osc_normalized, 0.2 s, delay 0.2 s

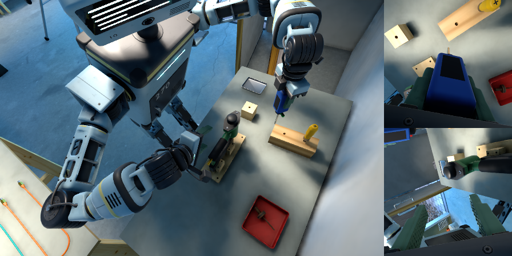R 389 -161 1111, -1 82 -57, 0 -57 -82, 60. L 537 107 1092, -1 0 -100, 74 -67 0, 42. Base. Camera 594 -385 1673, -40 35 -85, 82 56 -15

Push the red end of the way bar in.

[0.000, 0.000, 0.000, 0.000, 0.000, 0.000, -0.09, 0.097, 0.084, -0.078, 0.009, -0.008, -0.382, 0.42, 0.000, 0.000, 0.000]
